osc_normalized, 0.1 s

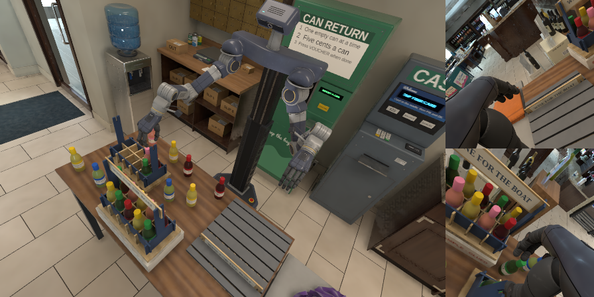R 679 -160 319, 0 -2 -100, 100 1 0, 39, tips 15 20 125, 23 74 126, 7 74 125, -10 40 65, -22 40 59. L 424 410 347, 24 1 -97, -97 -4 -24, 96, tips 15 12 123, 21 -106 124, 4 -106 125, -13 -107 122, -28 -104 102. Base. Camera 1110 487 1013, -63 -38 -67, -63 76 15

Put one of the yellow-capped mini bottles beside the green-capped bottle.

[-0.021, 0.142, -0.001, 0.000, 0.000, 0.000, 0.18, 0.000, 0.000, 0.000, 0.000, 0.000, 0.000, 0.000, 0.000, 0.000, 0.000, 0.000, 0.000, 0.006, -0.007, 0.003, 0.000, 0.003, -0.001, 0.000, 0.000, 0.000, -1.00, 0.000, 0.000, 0.000, 0.000, 0.000, 0.000, 0.000, 0.000, 0.000, 0.000, 0.000, 0.000, 0.000, 0.000, 0.000, 0.000, 0.000, 0.000]
